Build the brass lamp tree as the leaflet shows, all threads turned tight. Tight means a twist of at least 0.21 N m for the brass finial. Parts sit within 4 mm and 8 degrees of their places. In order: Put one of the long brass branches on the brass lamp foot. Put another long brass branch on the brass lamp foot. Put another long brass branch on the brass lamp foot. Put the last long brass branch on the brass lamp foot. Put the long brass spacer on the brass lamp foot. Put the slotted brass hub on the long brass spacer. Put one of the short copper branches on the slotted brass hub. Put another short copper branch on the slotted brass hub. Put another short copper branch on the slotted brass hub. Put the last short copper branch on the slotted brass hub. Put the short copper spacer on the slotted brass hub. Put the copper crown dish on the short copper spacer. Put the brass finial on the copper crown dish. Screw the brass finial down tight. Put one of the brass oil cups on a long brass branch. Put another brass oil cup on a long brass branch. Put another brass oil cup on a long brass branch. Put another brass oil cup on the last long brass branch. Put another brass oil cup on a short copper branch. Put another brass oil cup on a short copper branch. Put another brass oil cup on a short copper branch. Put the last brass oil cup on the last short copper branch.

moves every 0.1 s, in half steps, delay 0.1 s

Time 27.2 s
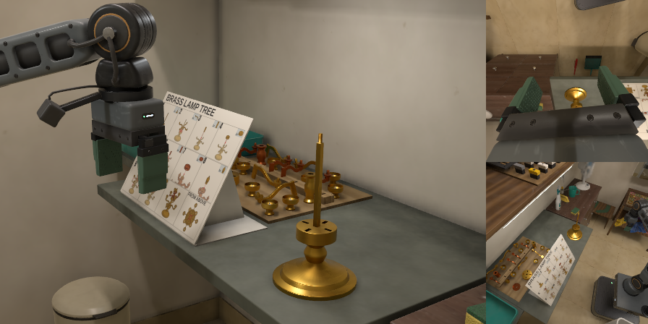C516 R461563444501600500431501573094e383544459

hold
R500498500
R500492500e500492500
R500482500e500482500
R500472500e500470500
R500464500e500464500
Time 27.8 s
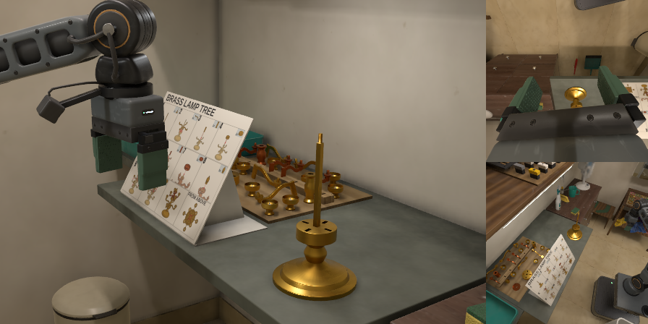C516 R461561444501600500431501573094e383540459

R500458500e500458500
R500450500e502458501
R500446500e504458499
R500452500e502458499
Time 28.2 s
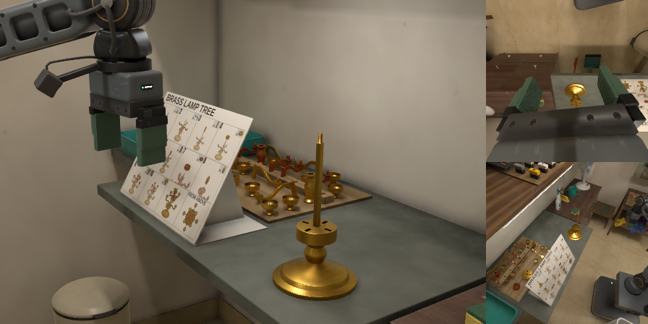C516 R461551444501600500431501573094e384532459

R500460500e500458500
R500460500e500458500
R500456500e500458500
R500454500e502456501
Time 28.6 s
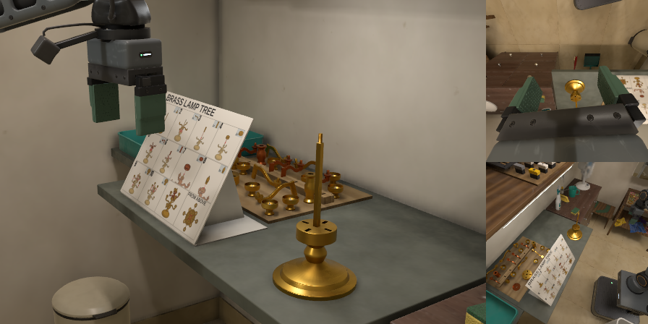C516 R461542443501600500431501573094e384523459

R500458500e500456500
R500458500e500458500
R500458500e500458500
R500458500e500456500
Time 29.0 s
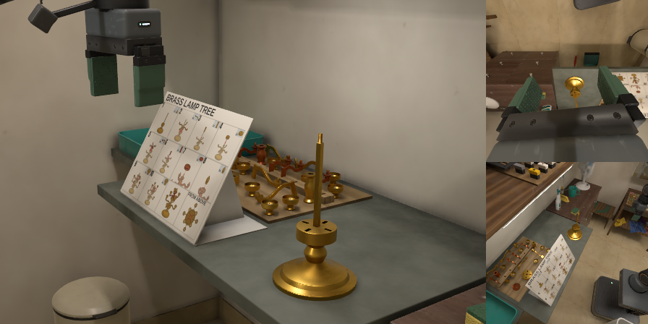C516 R461534443501600500431501573094e384516459

R500458500e500456500
R500458500e500456500
R500456500e500456500
R500458500e500456500
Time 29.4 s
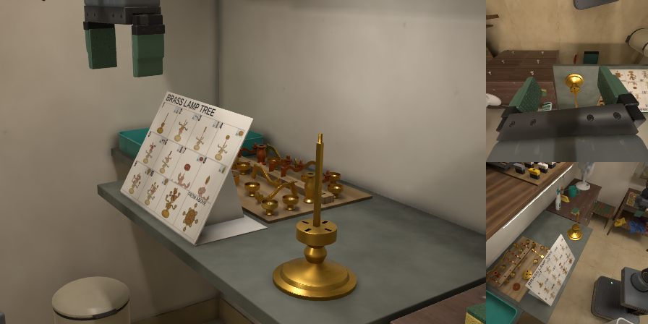C516 R461524443501600500431501573094e384505459

R500456500e500456500
R500456500e500456500
R500456500e500456500
R500456500e500456500
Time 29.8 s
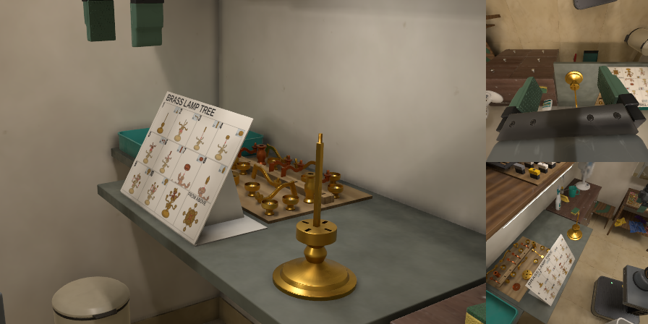C516 R461515443501600500431501573094e384496459

R500458500e500456500
R500456500e500456500
R500456500e500456500
R500456500e500456500
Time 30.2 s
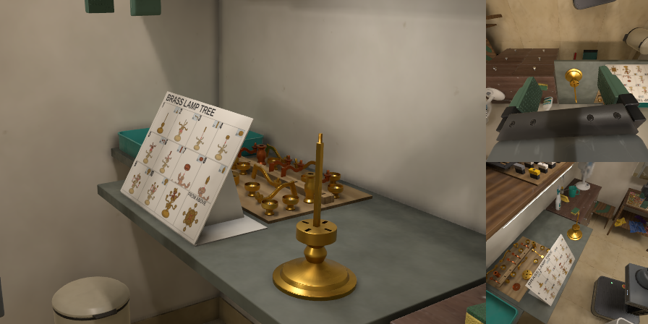C516 R461505443501600500431501573094e384487459

R500458500e500456500
R500458500e500456500
R500460500e498456499
R500466500e496456501
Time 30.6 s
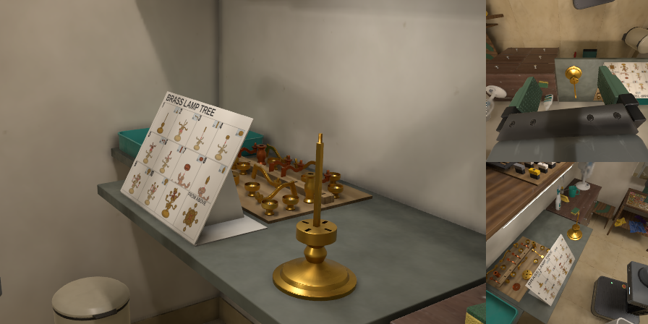C516 R461497443501600500431501573094e384478459

R500476500e496464501
R500486500e498480501
hold
hold
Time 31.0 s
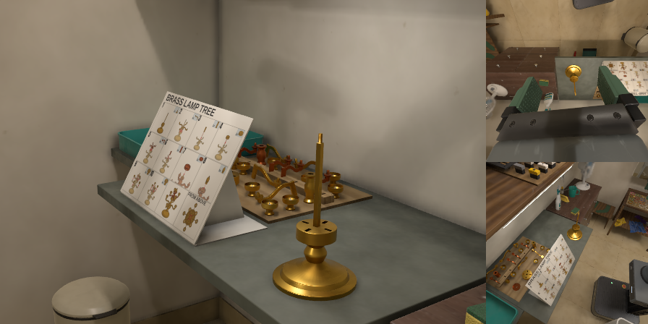C516 R461492443501600500431501573094e383473459

hold
E502510
E506535
E511565
E515587
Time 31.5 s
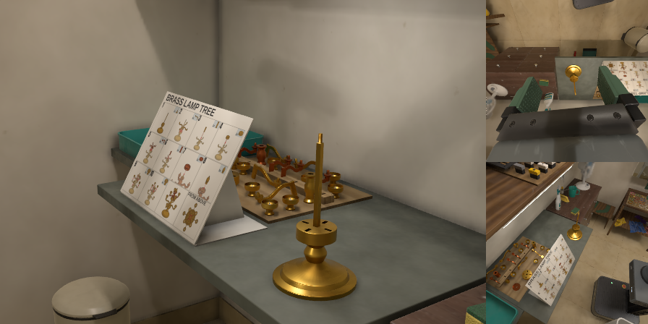C516 R461492443501600500431501573094e383473459

E515589
E511569
hold
hold
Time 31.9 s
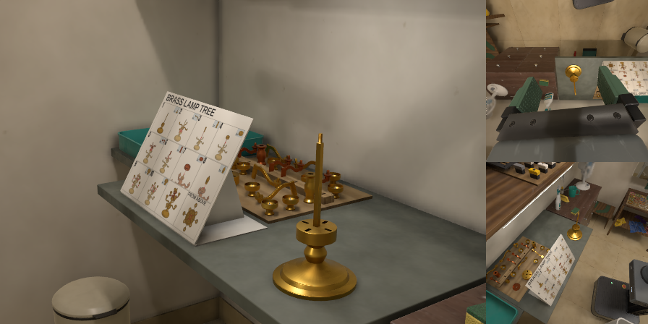C516 R461492443501600500431501573094e383473459

hold
hold
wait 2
R501500503500498500500
R501504504501490498500
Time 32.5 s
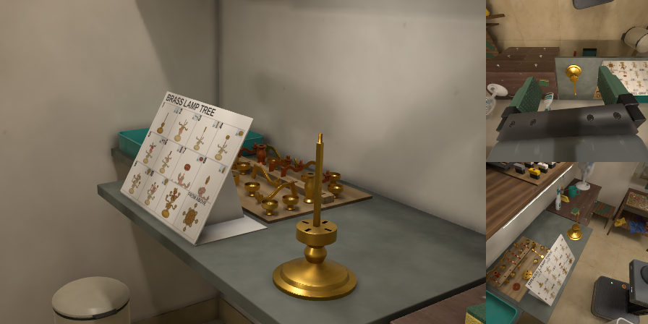C516 R461492443501600500431501573094e383473459

R502516507503480499500
R502550511505464498500
R505586515506448496500
R505616517508432496500
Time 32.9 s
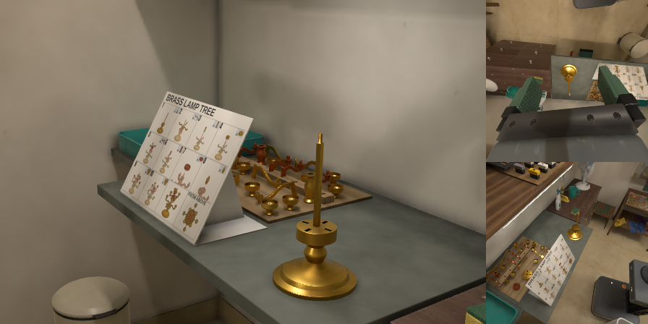C516 R461500445502600502419500558094e380472460

R502630518510420497500
R502640518511416498500
R502640518511416498500
R501634515509424499500
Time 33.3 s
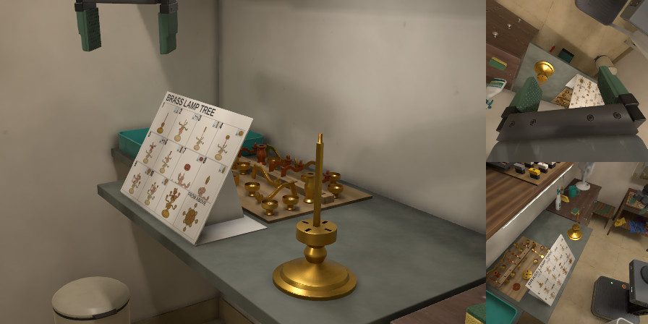C516 R462527449500600510400500505094e380472460

R500620513508438501500
R499594508506456502500
R499564504504472501500
R499530502
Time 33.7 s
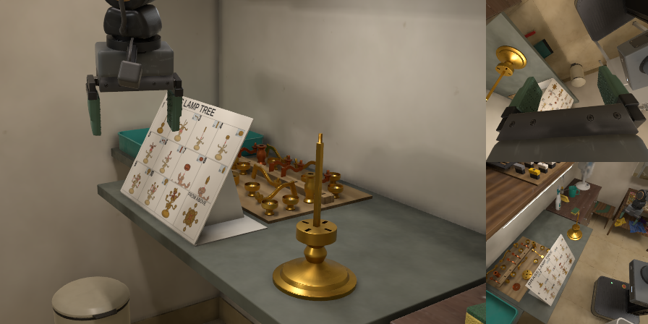C516 R462550451494599514406500465094e387474458

R498510499500496500500
hold
hold
hold
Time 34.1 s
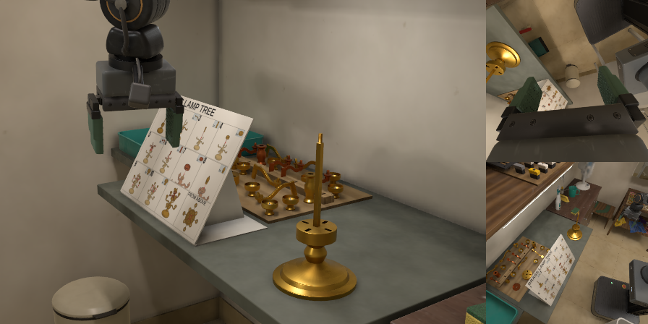C516 R462553451494599514408500462094e387474458

B505500502
B515500506
R503500503 B526500510
B536500514
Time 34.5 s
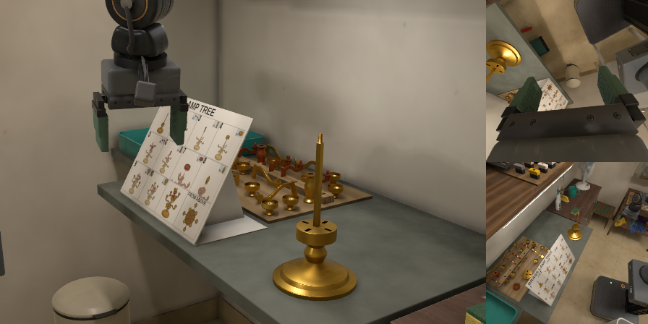C516 R466552456494599514408500461094e391474463

B545501518
B553501521
B560501523
B566501524
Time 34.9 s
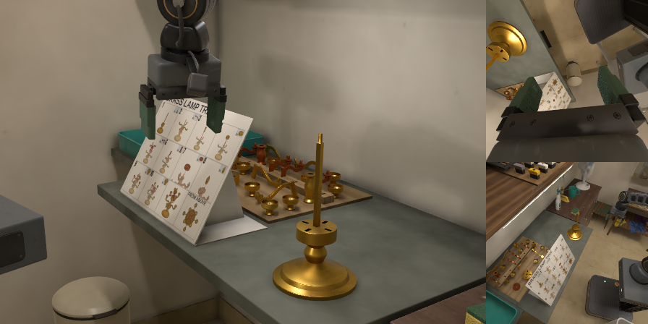C516 R481552478493599514410500456094e406474480

B570502527
B571502528
B571502527
B569502525
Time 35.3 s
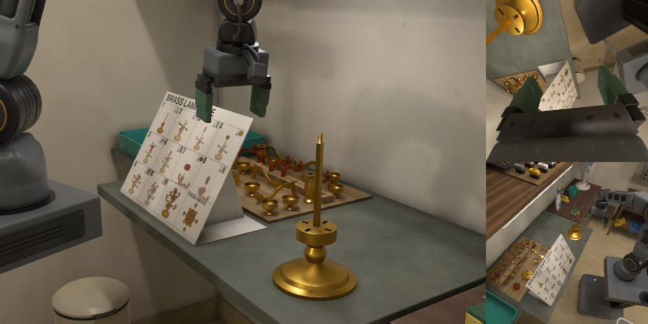C516 R499553509492599513414500449094e424474504

B567502524
B561501522
B554501520
B546501517
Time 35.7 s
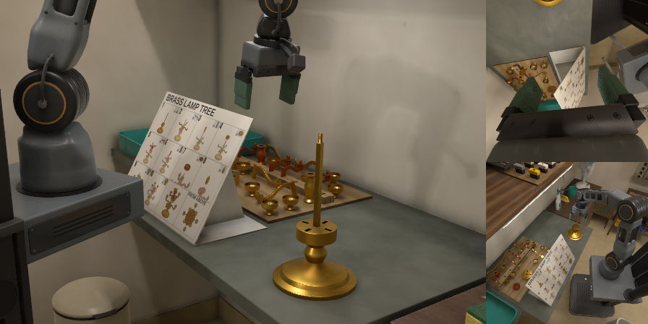C516 R511553534491599512417500444094e435474522

B537501515
B527501509
B516500505
hold
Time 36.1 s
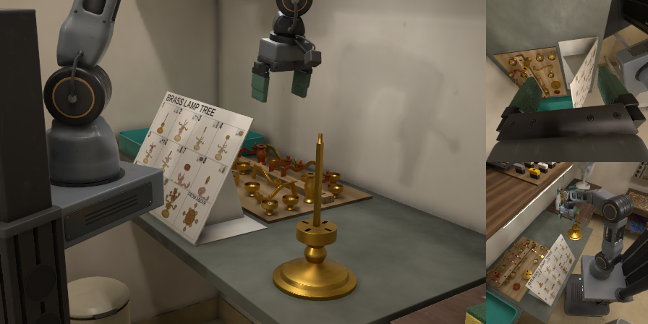C516 R519553550491599512420499440094e444474539

hold
hold
hold
hold
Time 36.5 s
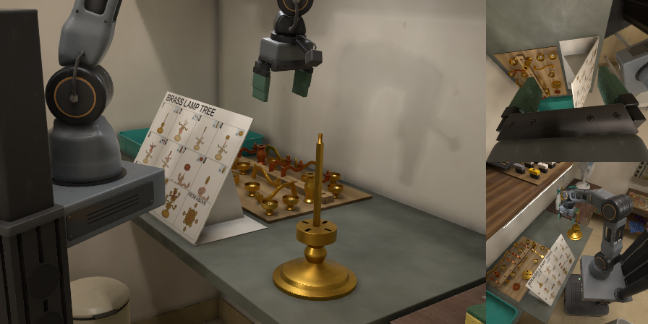C516 R519552550491599512420500440094e444474539

B505500507
B514500523
B525501541
R501502506 B530501550
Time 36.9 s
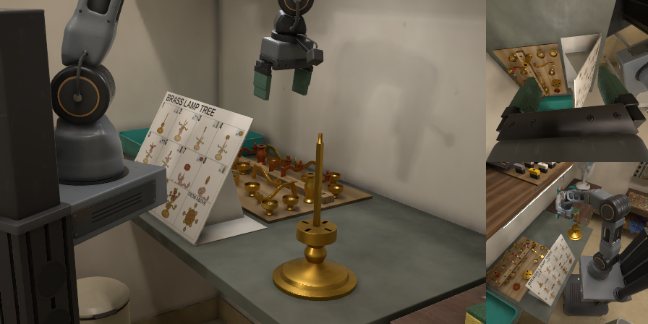C516 R520552560490599512423500436094e446474545

R499500504 B528501545
B518501528
R500498494 B507500508
B503500488
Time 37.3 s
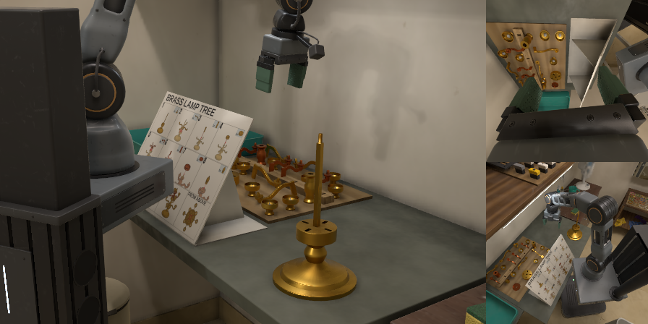C516 R520552578489599510430499429094e448474555

B504500472
R501500501 B508500459
B510500446
R500500497 B513499436
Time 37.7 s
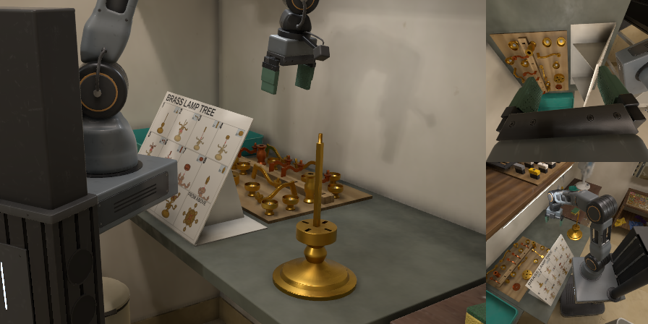C516 R525552569490599511423500437094e451474554

R501500498 B514499428
B515499424
B515499422
R499500497 B516499422
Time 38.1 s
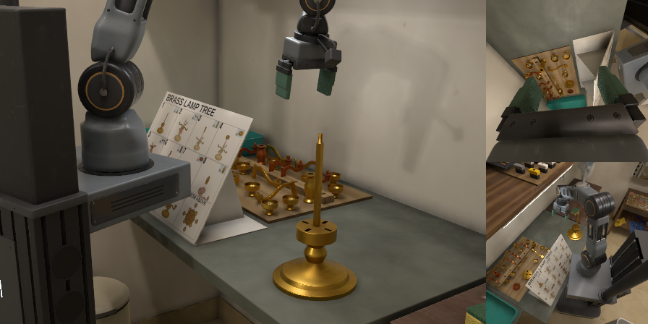C516 R532552551493599513411500455094e457474552

B515499426
B514499433
R500500500 B512499441
B509500453
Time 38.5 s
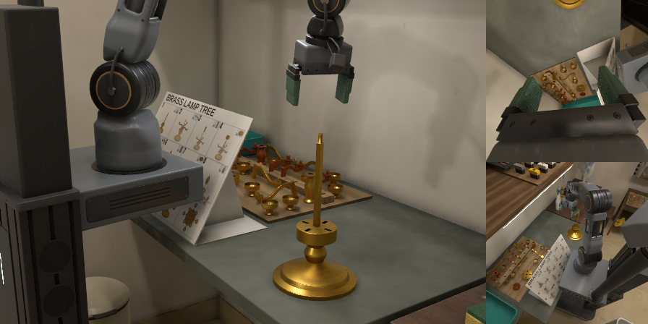C516 R536552535495599514404500471094e462474550

R500500502 B506500467
B504500481
R500500502
R502500502
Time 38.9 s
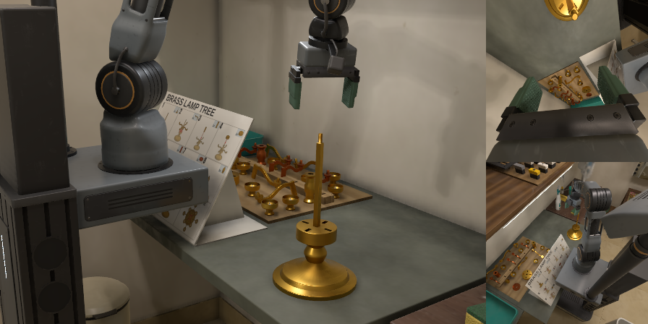C516 R536552527497599515402500480094e464474548

hold
hold
hold
R508492515500506500500 B500500500
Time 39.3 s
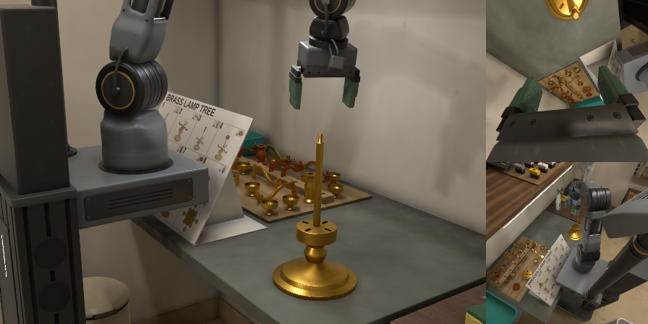C516 R537552528497599515402500479094e464474548

R519486533500514500460
R534498568498522500460
R542522595498530500460
R537544615500536500500
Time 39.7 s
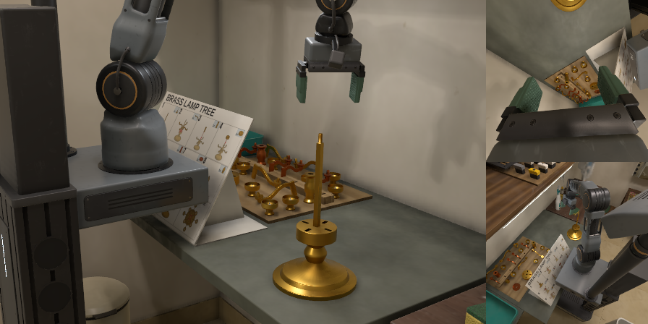C516 R543553540499599514400500494094e466474551

R528556622500540500500
R515566624500542500460
R505572624500546500460
R492578618500546500465
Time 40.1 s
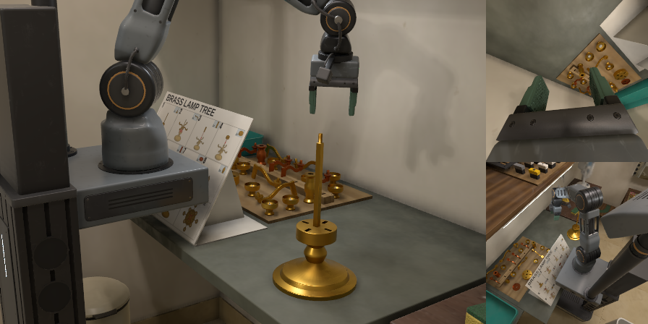C516 R547566566503599513403499524060e471476557

R481580612498546500500
R469586609498546500500
R462588603500546498500
R453590598500546498500
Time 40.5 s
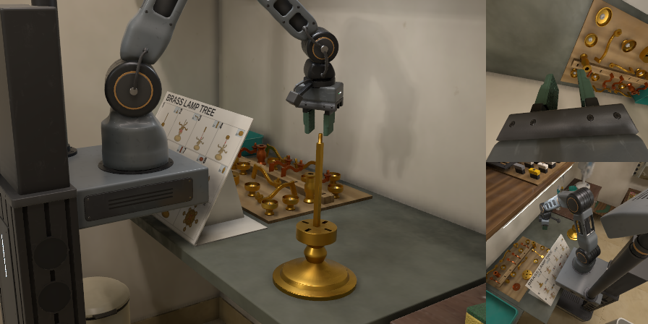C516 R541583588507599511416500554034e476479566

R446592591500544500500
R439596584500542500500
R436602577500538500500
R438602563500534500500
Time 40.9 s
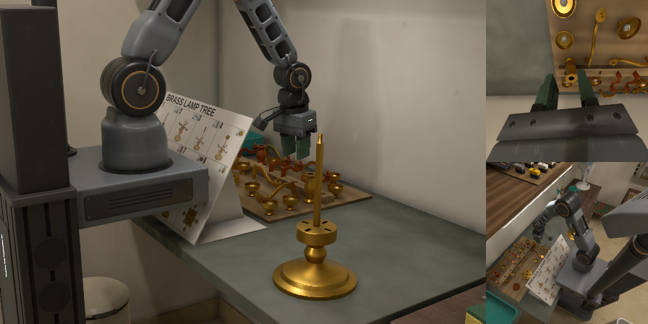C516 R530603606510599508436501577034e482485579

R441602552500530502500
R459584532500522500500
R477564515500516500500
R491534505
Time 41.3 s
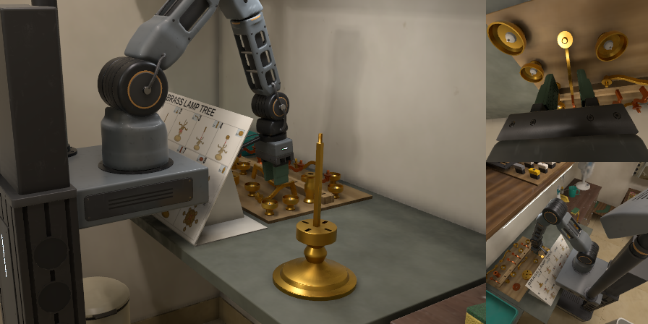C516 R521620614511599506450501587034e488494590

hold
hold
hold
R500500498
hold
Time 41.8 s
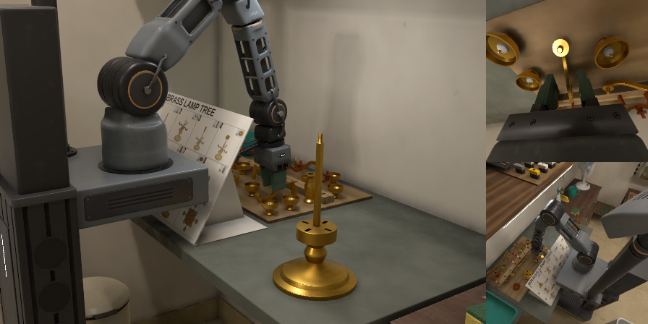C516 R521622614511599506451500587034e488495591

R500500498
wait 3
R500508500500502500500
R502518500500504500500
R502526500500504500500
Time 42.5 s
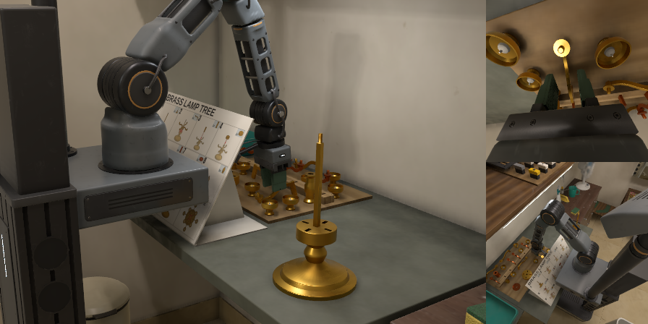C516 R521623614511599506452500587034e489496592

R502530500
R500526500
R500520500
hold
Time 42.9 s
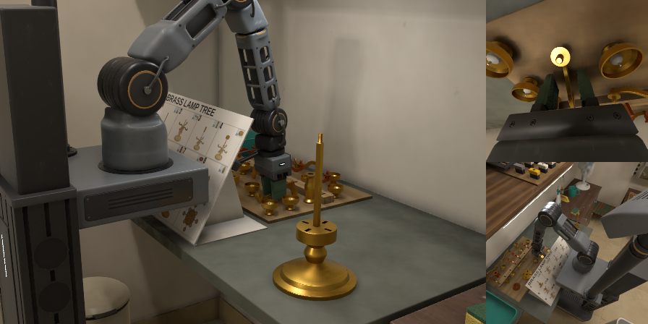C516 R521629614511599506453500588034e492500594

hold
R500500500
R500500500500500500466
hold
R500500500
hold
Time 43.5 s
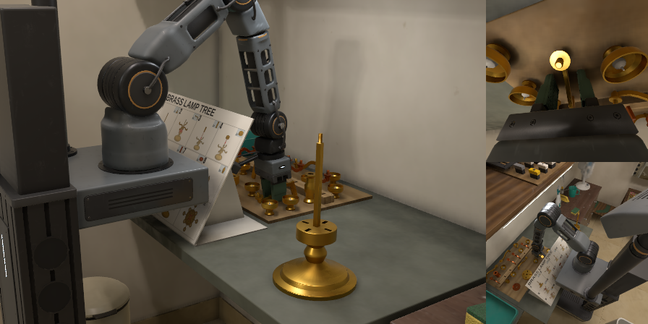C516 R521629614511599506453500588034e492501594

hold
hold
hold
hold
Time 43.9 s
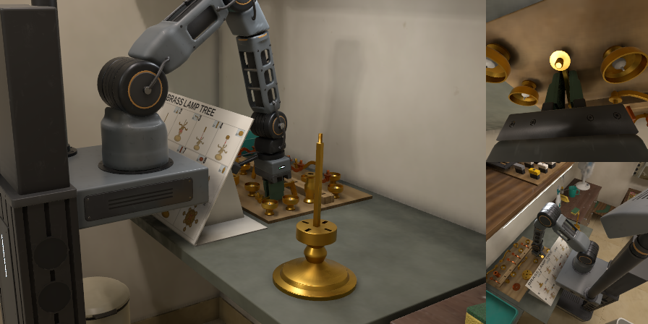C516 R521629614511599506453500588006e492501594

hold
hold
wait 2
R500478498500502500500
R500450498500504502500
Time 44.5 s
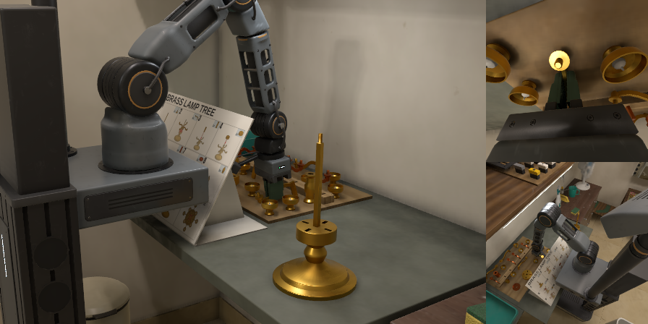C516 R521628614511599506453500588006e492500593

R505418495500510502500
R508400489498514502500
R512386477497520504500
R518380464497524506500
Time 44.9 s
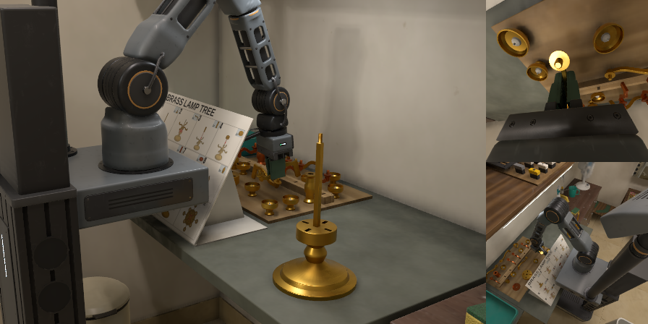C516 R522609611510599504462500592006e482487584

R523382445499528508500
R525392431497530508500
R528406413497534508500
R525422401497538508500
